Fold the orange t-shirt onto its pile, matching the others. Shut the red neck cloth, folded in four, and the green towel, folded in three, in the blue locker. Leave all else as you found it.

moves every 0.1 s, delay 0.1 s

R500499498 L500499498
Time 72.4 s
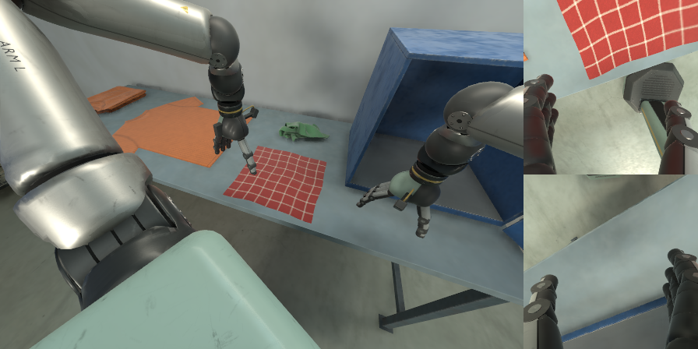C546 R592610317500600499430500571126t500425645i523574647m500574647r477574647e607528246 L484592357499600500570500429126t500576645i523426647m500426647r477426647e423494318 E546545

E491498
E467494
E433487
L500499499 E400481
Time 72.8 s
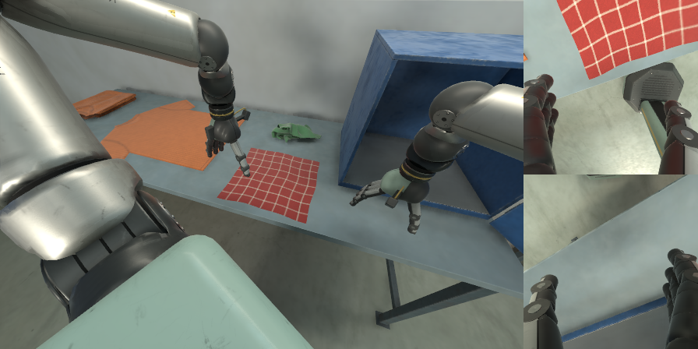C544 R581610327500600499422501563126t500425645i523574647m500574647r477574647e604528258 L469593354499600499578500437126t500576645i523426647m500426647r477426647e413495308 E539544

E377476
E369475
E376476
E399480
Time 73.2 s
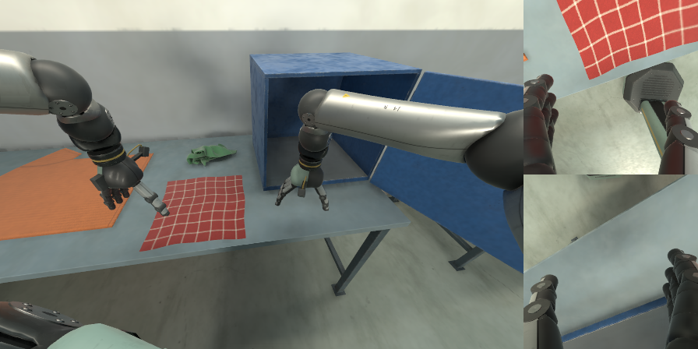C538 R512613351500600499400501508126t500425645i523574647m500574647r477574647e569531308 L403596311500600499600500492126t500576645i523426647m500426647r477426647e383498242 E505537

E433487
hold
hold
hold
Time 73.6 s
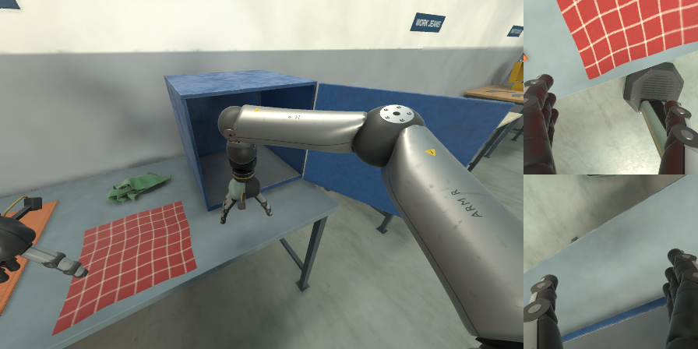C536 R490614351501600499400501491126t500425645i523574647m500574647r477574647e554532317 L390597292500600499600500509126t500576645i523426647m500426647r477426647e382498221 E495535

hold
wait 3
R501497499 L501497499
R501492499e498493500 L501491499e500492502
R501484499e498486500 L501484499e499484502
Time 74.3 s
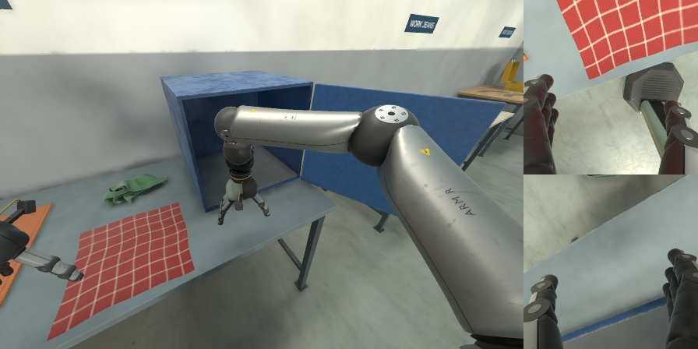C536 R490613351501600499400501490126t500425645i523574647m500574647r477574647e554531317 L390596292500600499600500509126t500576645i523426647m500426647r477426647e383497220 E495535

R501478499e498480500 L501478499e500479502
R501475499e498479499 L501475498e501479501
R501475499e498478499 L501474499e502478501
R501478499e498480500 L501477499e501479502
